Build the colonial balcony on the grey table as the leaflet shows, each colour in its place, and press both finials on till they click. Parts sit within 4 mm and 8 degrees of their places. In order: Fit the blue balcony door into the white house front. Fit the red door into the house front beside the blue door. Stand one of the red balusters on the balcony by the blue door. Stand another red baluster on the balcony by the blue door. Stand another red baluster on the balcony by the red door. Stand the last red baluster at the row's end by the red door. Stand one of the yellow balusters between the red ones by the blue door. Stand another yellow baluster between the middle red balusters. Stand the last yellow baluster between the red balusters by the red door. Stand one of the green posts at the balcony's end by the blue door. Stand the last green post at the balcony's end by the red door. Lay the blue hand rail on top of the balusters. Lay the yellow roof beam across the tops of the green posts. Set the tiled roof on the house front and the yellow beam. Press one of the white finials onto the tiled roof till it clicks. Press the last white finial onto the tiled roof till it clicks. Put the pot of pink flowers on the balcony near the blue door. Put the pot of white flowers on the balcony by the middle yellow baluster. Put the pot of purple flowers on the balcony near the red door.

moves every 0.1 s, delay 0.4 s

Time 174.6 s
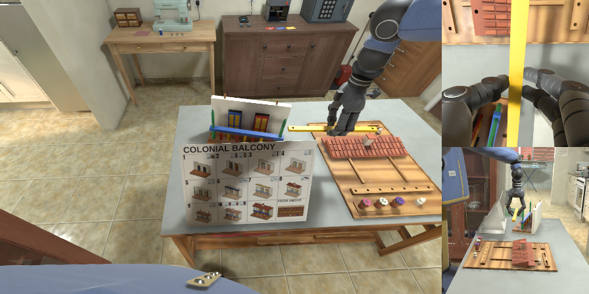C549 R597624382501600499497499400014t500481676i515518678m485518678e654503297

R446481515500503500500e465491525
R446484515500504501500e466496526
R446485516500504501500e464497526
R445486516500505500500
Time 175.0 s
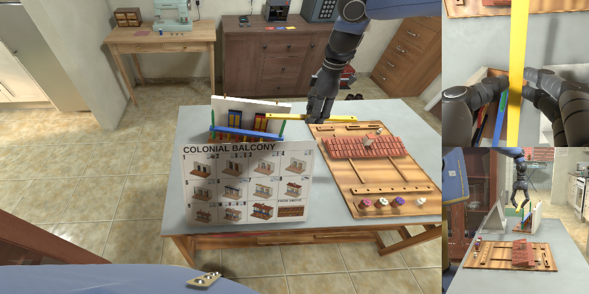C549 R575615388501600499492499400014t500481676i515518678m485518678e638494307

R445490515500505500500e460499525
R446494514501504500500e454489520
R451502511501503500500e458493518
R458509508501502500500e468505518
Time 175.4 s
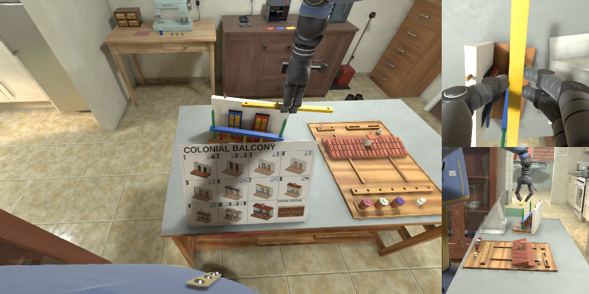C549 R553609395501600499486499401014t500481676i515518678m485518678e622491318

R468518504500502501500e480516518
R477523502e486518516
R487522500
R494516499
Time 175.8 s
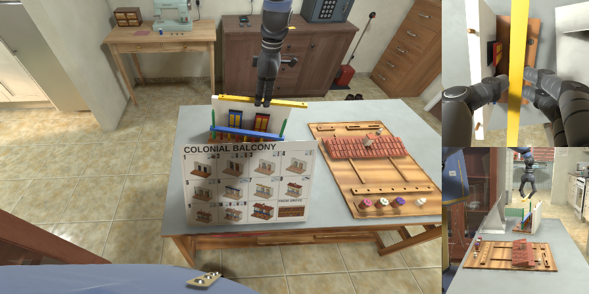C549 R533610400502600499481499402014t500481676i515518678m485518678e605489326

R498507499
hold
hold
R498500499
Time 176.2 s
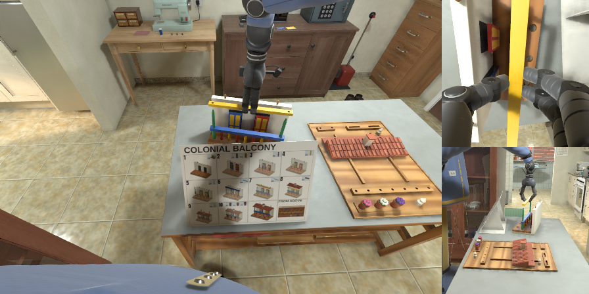C549 R526619400501600499480499402014t500481676i515518678m485518678e601495330

R499502499
R499504500
R499504500499501500500
R499504499
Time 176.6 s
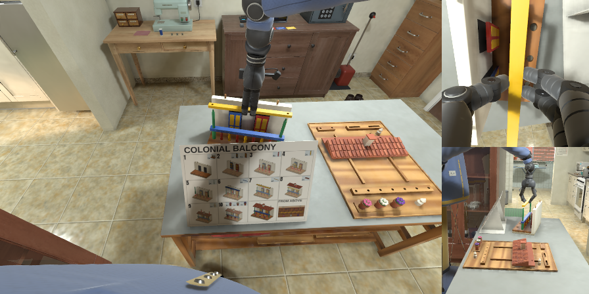C549 R526620401500600499480499402014t500481676i515518678m485518678e602495331

R499504499
R499505500
R499505500
R499504499
